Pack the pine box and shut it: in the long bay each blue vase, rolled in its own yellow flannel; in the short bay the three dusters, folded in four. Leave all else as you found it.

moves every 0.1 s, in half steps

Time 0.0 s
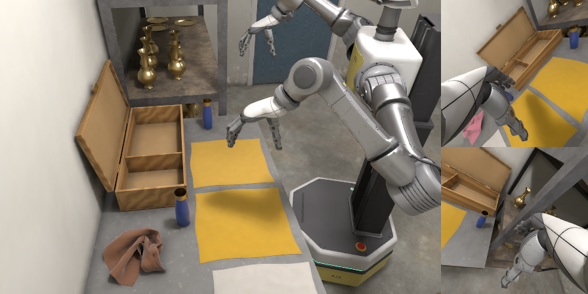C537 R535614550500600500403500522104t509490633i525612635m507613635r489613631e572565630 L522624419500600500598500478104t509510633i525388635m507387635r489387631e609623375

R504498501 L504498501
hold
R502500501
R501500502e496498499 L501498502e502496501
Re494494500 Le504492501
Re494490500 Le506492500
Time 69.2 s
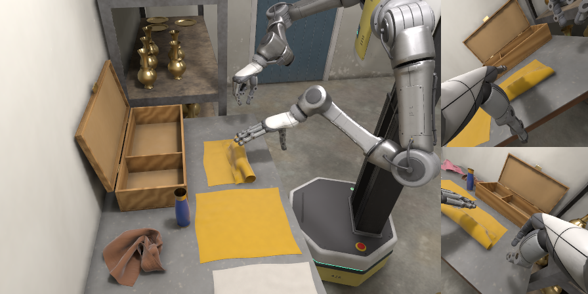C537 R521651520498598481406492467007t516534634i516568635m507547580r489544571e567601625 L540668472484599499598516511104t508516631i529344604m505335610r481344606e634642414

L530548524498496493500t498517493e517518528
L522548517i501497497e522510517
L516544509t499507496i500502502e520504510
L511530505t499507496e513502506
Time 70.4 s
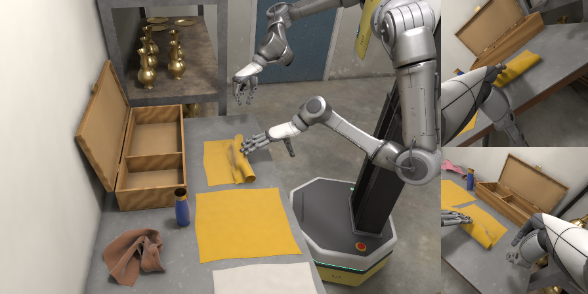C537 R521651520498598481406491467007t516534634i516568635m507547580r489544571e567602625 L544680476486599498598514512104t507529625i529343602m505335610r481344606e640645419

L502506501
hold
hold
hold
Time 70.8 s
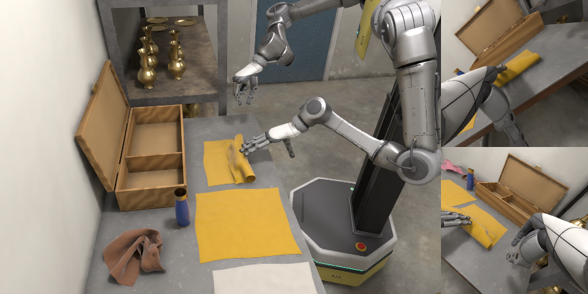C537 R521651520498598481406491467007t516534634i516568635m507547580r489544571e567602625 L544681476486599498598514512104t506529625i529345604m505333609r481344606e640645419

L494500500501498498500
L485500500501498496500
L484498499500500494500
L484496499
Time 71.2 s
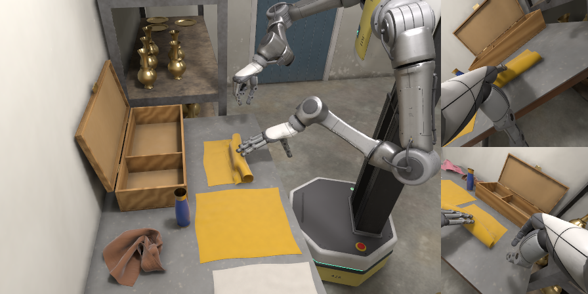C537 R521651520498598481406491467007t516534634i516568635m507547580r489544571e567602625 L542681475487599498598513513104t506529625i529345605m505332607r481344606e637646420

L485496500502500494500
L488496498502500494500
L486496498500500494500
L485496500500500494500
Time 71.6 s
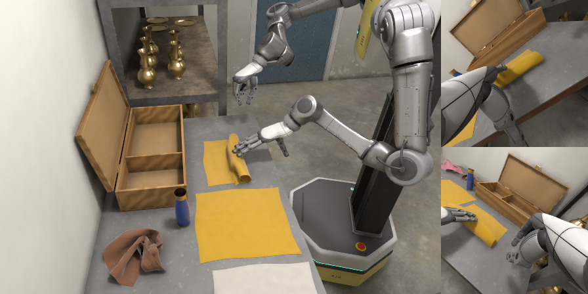C537 R521651520498598481406491467007t516534634i516568635m507547580r489544571e567602625 L538680475491600499599509513104t506529625i529345605m505332607r481344605e633646420

L487496500502500494500
L487496500502500494500e470498495
L486498498500500494500
L486500498500500494500
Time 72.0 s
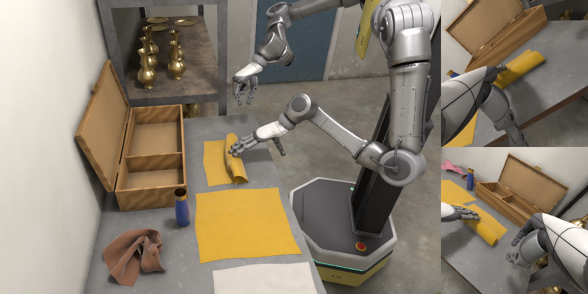C537 R521651520498598481406491467007t516534634i516568635m507547580r489544571e567602625 L535679474494600499599506513104t506529625i529345605m505332608r481343604e627646419

L488500498502500494500
L490498499502500494500
L494498500
hold
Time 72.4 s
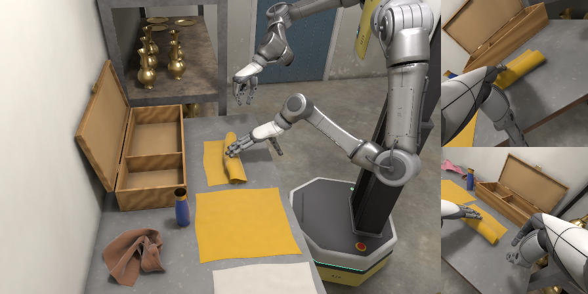C537 R521651520498598481406491467007t516534634i516568635m507547580r489544571e567602625 L533679474496600499599504512104t506529625i529345604m505334609r481342604e624646419

hold
hold
hold
L492502500501500498500
L482504499501500496500
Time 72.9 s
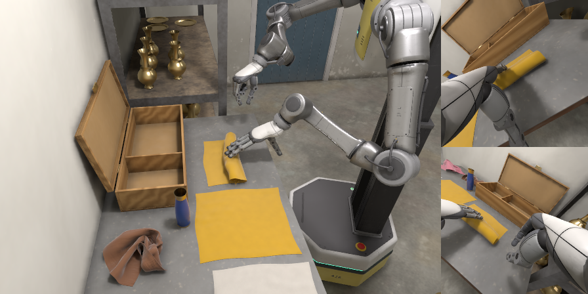C537 R521651520498598481406491467007t516534634i516568635m507547580r489544571e567602625 L531679474496600499599504512104t506529625i529345604m505334610r481342603e623646419

L478504497502500494500
L478504497502500494500
L478502497
L479502500499500496500
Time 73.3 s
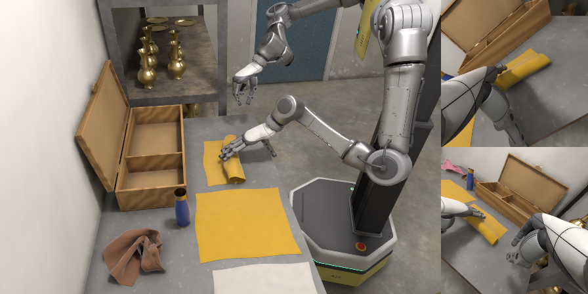C537 R521651520498598481406491467007t516534634i516568635m507547580r489544571e567602625 L526681473500600500599500512104t506529625i529345604m505334610r481343605e618646419

L487498500
L498498501500500500500
hold
hold
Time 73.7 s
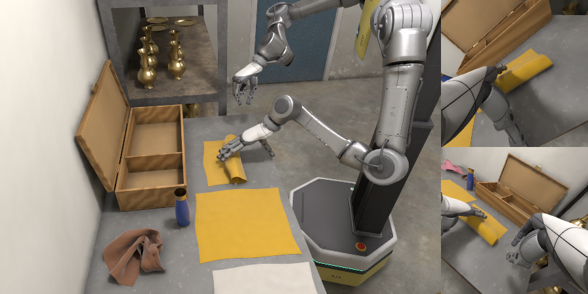C537 R521651520498598481406491467007t516534634i516568635m507547580r489544571e567602625 L525681473501600500599499512104t506529625i529345604m505334610r481344605e616646420

hold
hold
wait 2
L504492501
L506486502499500502500
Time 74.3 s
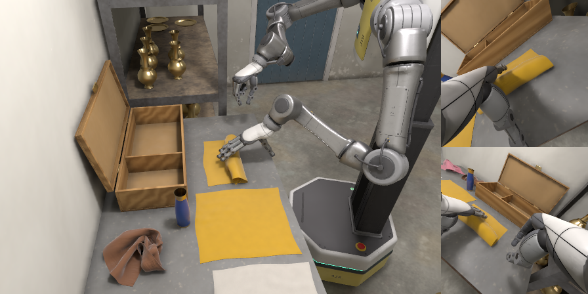C537 R521651520498598481406491467007t516534634i516568635m507547580r489544571e567602625 L525680473501600500599499512104t506529625i529345604m505334610r481344605e616646420

L508478500499500504500
L514472502499500504500
L526474504499500504500
L536478505500500506500
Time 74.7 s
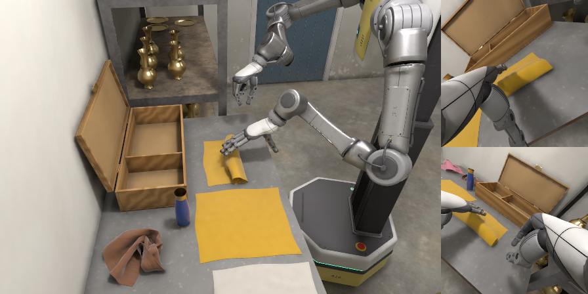C537 R521651520498598481406492467007t516534634i516568635m507547580r489544571e567602625 L529675474497600499599503512104t506529625i529345604m505334610r481344605e618646419

L544484507
L550492509499500504500
L550502507499500504500
L546512506499500504500e543496496
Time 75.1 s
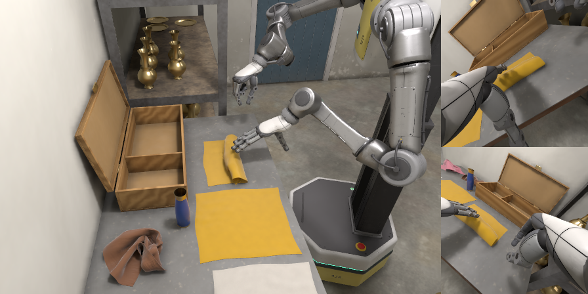C537 R521651520498598481406491467007t516534634i516568635m507547580r489544571e567602625 L537674475494600499599506513104t506529624i529345604m505335610r481344605e628646419

L528522504
L510526501
L500520500
L496512501
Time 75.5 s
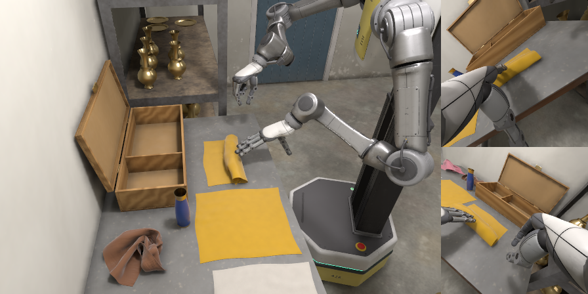C537 R521651520498598481406492467007t516534634i516568635m507547580r489544571e567602625 L541679475494600499599507512104t506529624i529345604m505335610r481344605e632646419

L491504502
L487498500
L485498500
L485498500
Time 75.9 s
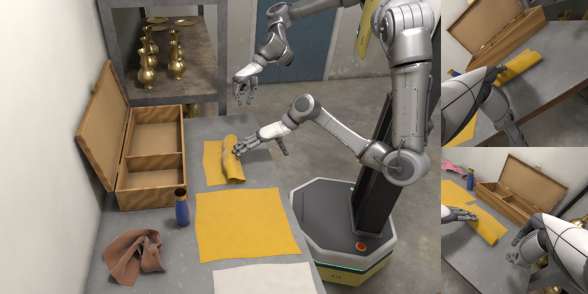C537 R521651520498598481406491467007t516534634i516568635m507547580r489544571e567602625 L537679475493600499599507512104t506529624i529345604m505334609r481344605e630646419

L486498498500500500500
L486500498
L486500498
L486500498
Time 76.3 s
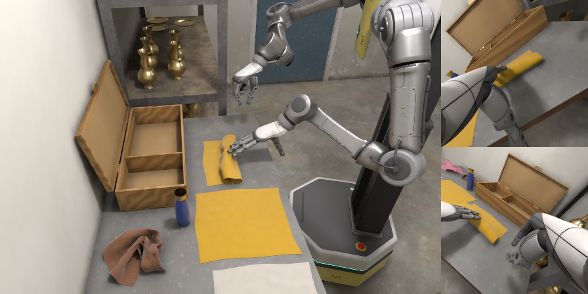C537 R521651520498598481406491467007t516534634i516568635m507547580r489544571e567602625 L534679474492600499599508512104t506529624i529345604m505333608r481344605e628646419

L486500498
L486500498
L487500500
L487500500
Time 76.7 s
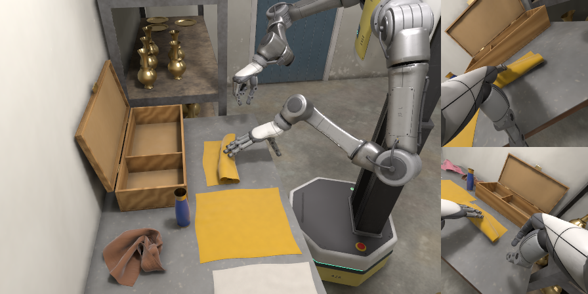C537 R521651520498598481406491467007t516534634i516568635m507547580r489544571e567602625 L531679474492600499599508512104t506529624i529345604m505332607r481344605e625646419

L488500498
L488502498e480498496
L488502498
L488502498
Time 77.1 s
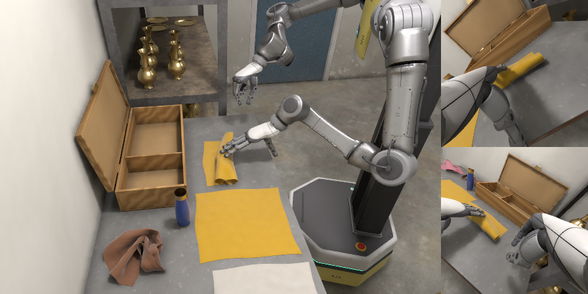C537 R521651520498598481406491467007t516534634i516568635m507547580r489544571e567602625 L528679474492600499599508512104t506529624i529345604m506332607r481343605e622646419

hold
L500500500
hold
hold
hold
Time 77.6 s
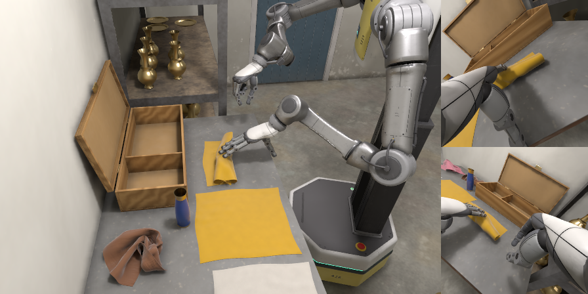C537 R521651520498598481406491467007t516534634i516568635m507547580r489544571e567602625 L527679473492600499599508512104t506529624i529345604m506332607r481343605e621646419

L502488501
L505474504
L510460509501500496500
L516452515502500494500
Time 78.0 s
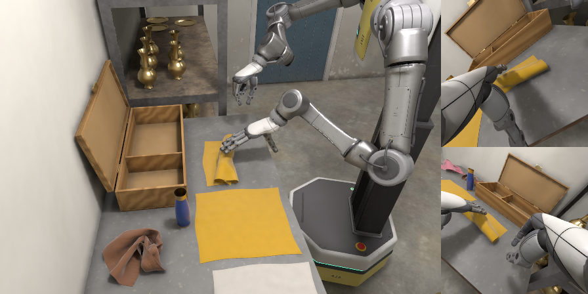C537 R521651520498598481406492467007t516534634i516568635m507547580r489544571e567602625 L528675474494600499599506512104t506530624i529345604m505334610r481344605e620646419

L520460517
L514480510499500498500
hold
hold
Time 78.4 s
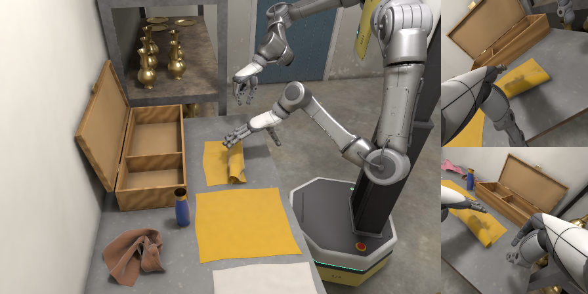C537 R521651520498598481406491467007t516534634i516568635m507547580r489544571e567602625 L530670476496600499599504512104t506530624i529345604m505334610r481344605e618647420

L502498501
Lm500505505
Lm501507508
Lm502508508
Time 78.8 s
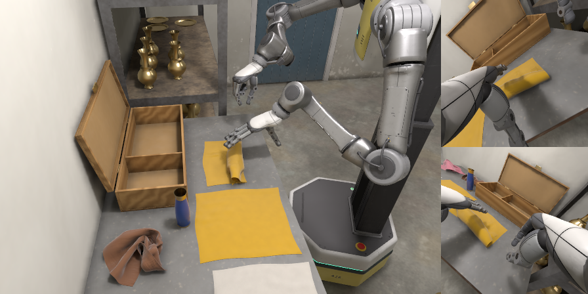C537 R521651520498598481406491467007t516534634i516568635m507547580r489544571e567602625 L530670476496600499599504512104t506530624i529345604m505340616r481344605e618647420

Lm503508507
Lm502508507
Lm503508507
Lm502509506
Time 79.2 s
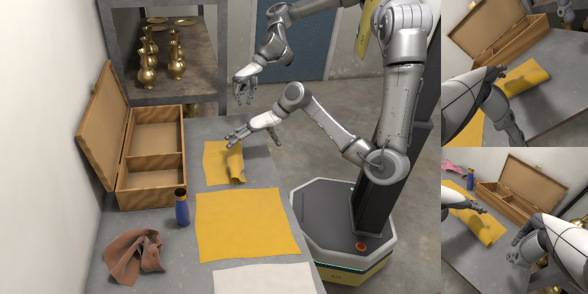C537 R521651520498598481406491467007t516534634i516568635m507547580r489544571e567602625 L530670476496600499599504512104t506530624i529345604m508350625r481344605e618647420

Lm499509506
Lm496509506
Lm496509505
Lm498509505
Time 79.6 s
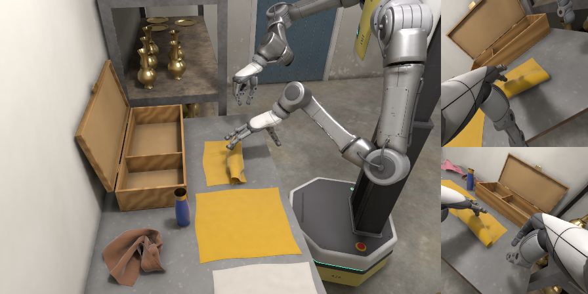C537 R521651520498598481406491467007t516534634i516568635m507547580r489544571e567602625 L530670476496600499599504512104t506530624i529345604m506360631r481344605e618647420

Lm499509505
Lm500510504
Lm500510504
L504494501m500510504
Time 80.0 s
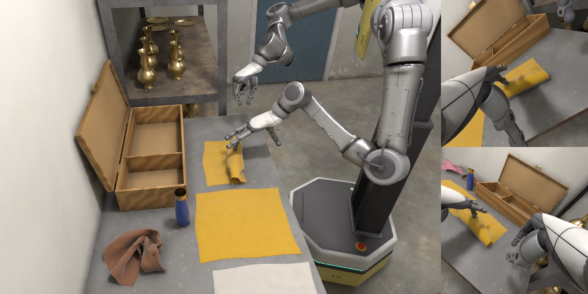C537 R521651520498598481406491467007t516534634i516568635m507547580r489544571e567602625 L530670476496600499599504512104t506530624i529345604m505373637r481344605e618647420

L507488498501500498500m500510503
L507482496501500496500m500510503
L508480494501500496500m500510502
L507482496501500496500m500510502
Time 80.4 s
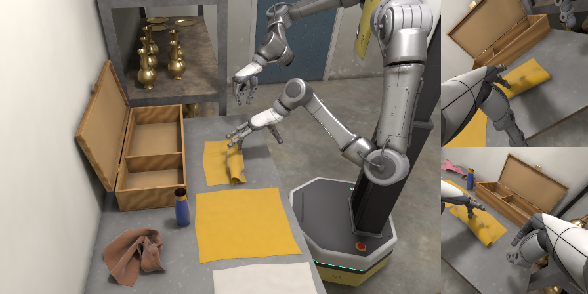C537 R521651520498598481406491467007t516534634i516568635m507547580r489544571e567602625 L531667475498600500599502512104t506530624i529345604m505386641r481344605e617646420

L507484498499500496500m500510502
L504490499m500510501
Lm500510501
Lm500510501
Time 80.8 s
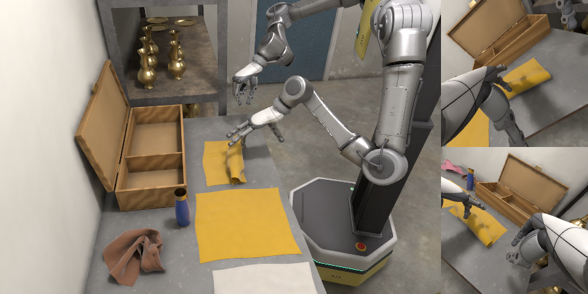C537 R521651520498598481406491467007t516534634i516568635m507547580r489544571e567602625 L532665474500600500599500512104t506530624i529345604m505398642r481344605e616646419

Lm500510500
Lm500510500
Lm500510500
Lm500510499
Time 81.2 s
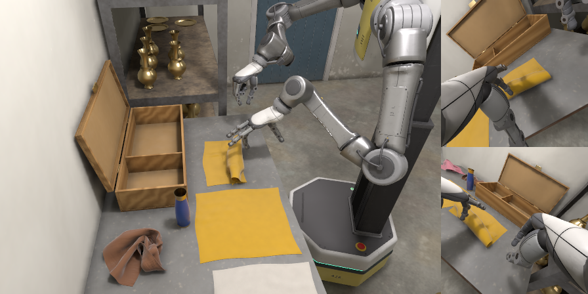C537 R521651520498598481406491467007t516534634i516568635m507547580r489544571e567602625 L532665475500600500599500512104t506530624i529345604m505411643r481344605e616646419

Lm500510499
Lm500510498
Lm500510498
Lm500510498
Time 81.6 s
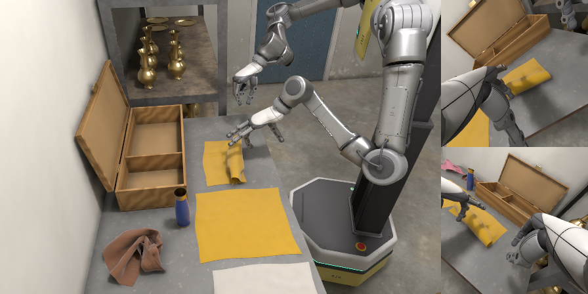C537 R521651520498598481406491467007t516534634i516568635m507547580r489544571e567602625 L532665475500600500599500512104t506530624i529345604m505422641r481344605e616646419

Lm500510497
Lm500509497
Lm500509497
Lm500509496
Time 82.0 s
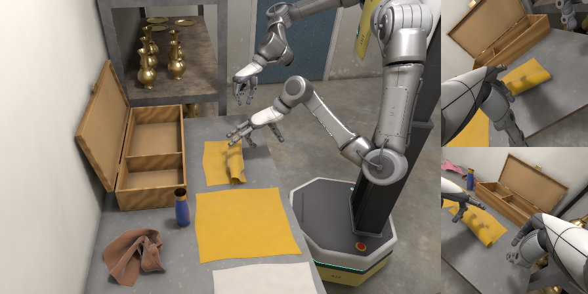C537 R521651520498598481406491467007t516534634i516568635m507547580r489544571e567602625 L532665475500600500599500512104t506530624i529345604m505435637r481344605e616646419

Lm500509496
Lm500509496
Lm500508495
Lm500508495
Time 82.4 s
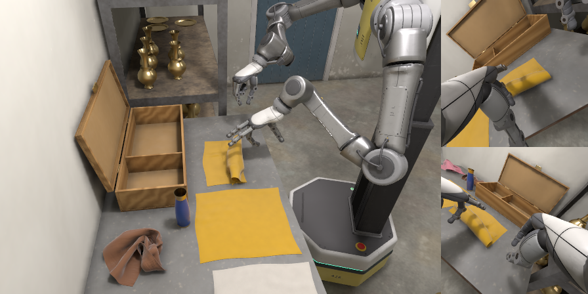C537 R521651520498598481406491467007t516534634i516568635m507547580r489544571e567602625 L532665475500600500599500512104t506530624i529345604m505446631r481344605e616646419

Lm500508495
Lm500508495
Lm500508494
Lm501507494
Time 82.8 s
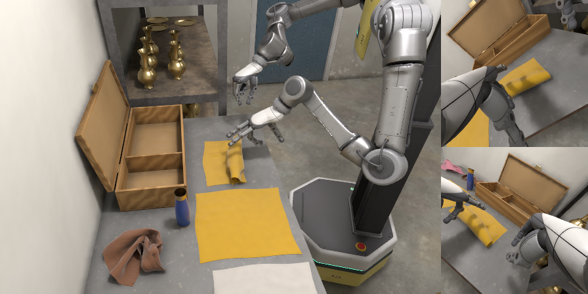C537 R521651520498598481406491467007t516534634i516568635m507547580r489544571e567602625 L532665475500600500599500512104t506530624i529345604m505456624r481344605e616646419

Lm501507494
Lm500507494
Lm500506494
Lm500506493
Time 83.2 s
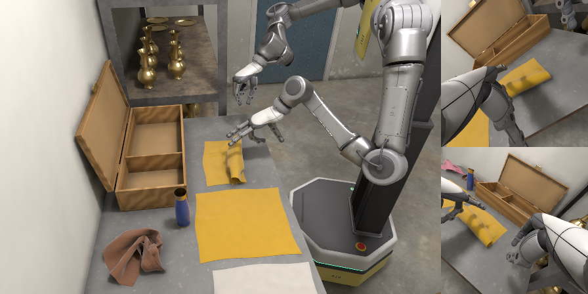C537 R521651520498598481406491467007t516534634i516568635m507547580r489544571e567602625 L532665475500600500599500512104t506530624i529345604m506465617r481344605e616646419

hold
Lm500503495
Lm500502496
hold
Lm500501497
Lm500500497
hold
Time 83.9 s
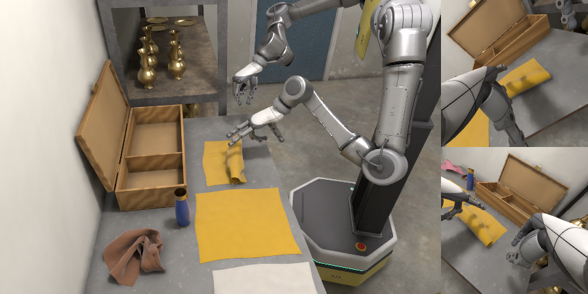C537 R521651520498598481406491467007t516534634i516568635m507547580r489544571e567602625 L532665475500600500599500512104t506530624i529345604m506469607r481344605e616646419

Lm500500497
Lm500500497
Lm500500497
Lm500500497
Lm500500497
Lm500500497
L500504500m500500497
L496514501m500500497
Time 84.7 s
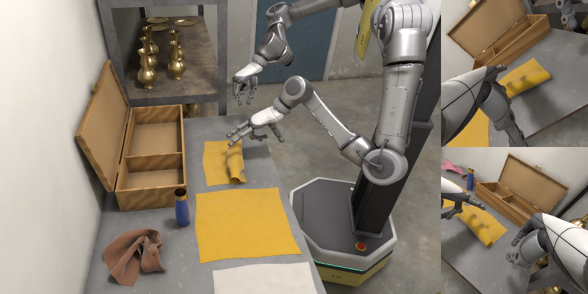C537 R521651520498598481406491467007t516534634i516568635m507547580r489544571e567602625 L532666474500600500599500512104t506530624i529345604m506469600r481344605e616646419

L494528500501500502500m500500497
L494540500m500500497
L498546499499500502500m500500497
L502546501499500502500m500500497
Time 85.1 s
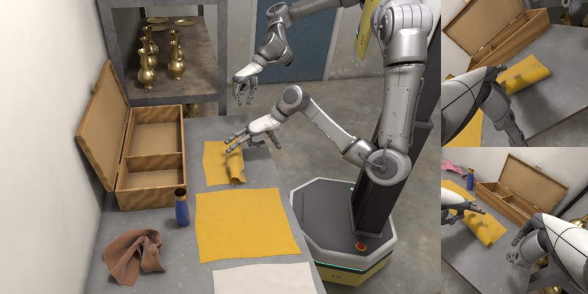C537 R521651520498598481406491467007t516534634i516568635m507547580r489544571e567602625 L530674474499600500599501512104t506530624i529345604m506469597r481344605e619647420

L504536501m500500497
L506524502m500499497e509500498
L511512503e507498498
L516502503m500499497
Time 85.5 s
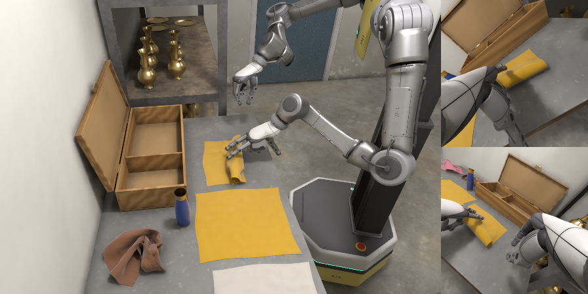C537 R521651520498598481406491467007t516534634i516568635m507547580r489544571e567602625 L531680474499600500599501512104t506530624i529345604m506468593r481343605e622647420

L520496504m500499497
L520498504
L520498504m500499497
L520498504m500499497
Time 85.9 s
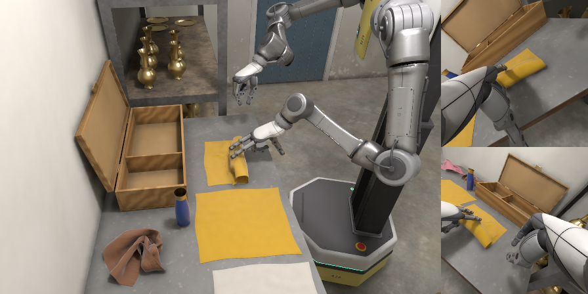C537 R521651520498598481406491467007t516534634i516568635m507547580r489544571e567602625 L535680475498600500599502512104t506530624i529345604m506467590r481343604e625647420

L520498504
L518498503m500499497
L518498503
L518498503m499499497
